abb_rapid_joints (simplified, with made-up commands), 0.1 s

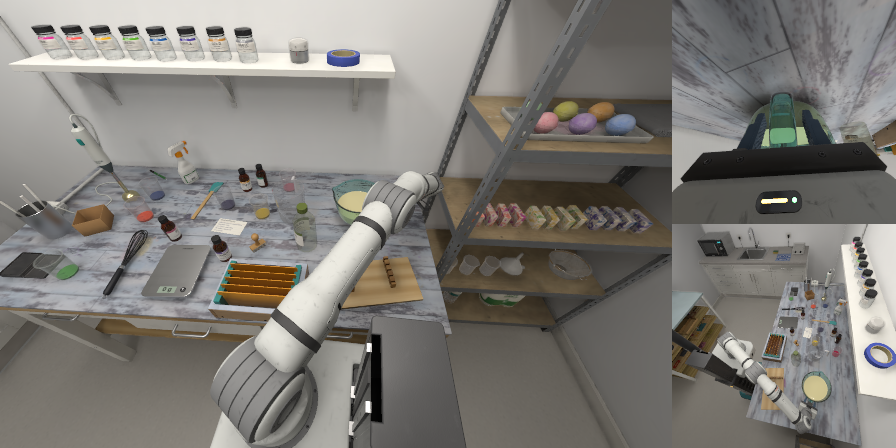R joints 121 72 48 39 76 58, -179 -664 61, 61 -16 -78, 25 97 -1, 52. Torso joints 605. Base. Head -84 47. Camera -68 71 757, 7 -68 -73, -99 -11 0
MoveAbsJ [120.9,71.7,48.2,38.6,76.3,58.4], v10, fine, tool0;
g_MoveTo 51.8;
Set_torso [604.8];
Set_base [0.0,0.0,0.0];
Set_head [-84.0,47.0];

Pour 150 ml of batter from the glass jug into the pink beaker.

MoveAbsJ [120.9,71.8,48.0,38.6,76.4,58.4], v10, fine, tool0;
g_MoveTo 11.8;
